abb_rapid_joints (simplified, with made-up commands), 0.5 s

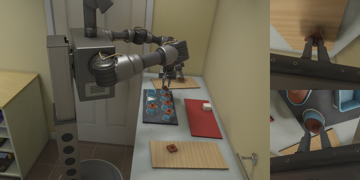R joints 99 -6 -111 78 -56 7 114, 555 90 945, 12 25 -96, -89 45 0, 24. L joints 87 19 -108 42 -49 12 93, 779 260 906, 39 -20 -90, 45 89 0, 14. Torso joints 754. Base. Camera -113 -1131 1647, 30 82 -48, 95 -32 5
T_ROB_R: MoveAbsJ [98.9,-5.8,-110.7,77.9,-55.6,7.0,113.9], v10, fine, tool0;
T_ROB_R: g_MoveTo 24.4;
T_ROB_L: MoveAbsJ [87.3,19.1,-107.9,41.7,-48.6,11.6,93.4], v10, fine, tool0;
T_ROB_L: g_MoveTo 14.4;
Set_torso [754.1];
Set_base [0.0,0.0,0.0];

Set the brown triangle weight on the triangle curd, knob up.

T_ROB_R: MoveAbsJ [100.0,-2.1,-108.7,77.6,-59.5,5.5,122.6], v100, fine, tool0;
T_ROB_R: g_MoveTo 64.4;
T_ROB_L: MoveAbsJ [95.5,28.6,-104.5,73.9,-54.4,3.7,100.2], v300, fine, tool0;
T_ROB_L: g_MoveTo 12.4;
